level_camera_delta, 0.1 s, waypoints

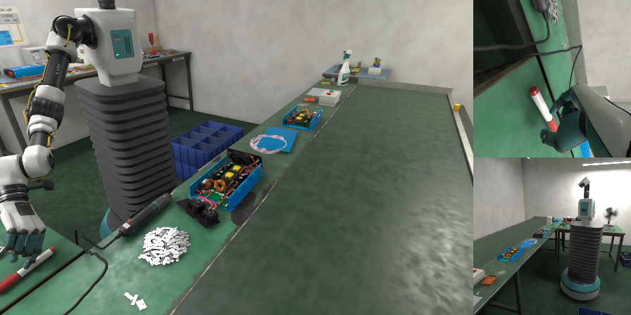R -515 529 456, -21 82 -54, 92 -1 -38, 18, tips 15 24 124, 15 70 125, 6 44 74, -10 40 66, -22 39 60. Base. Camera 556, 0 48 88, 100 0 0

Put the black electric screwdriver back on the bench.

R496501502500501502499t500500500i500499501m500500499r500500500l500500500 B500500500
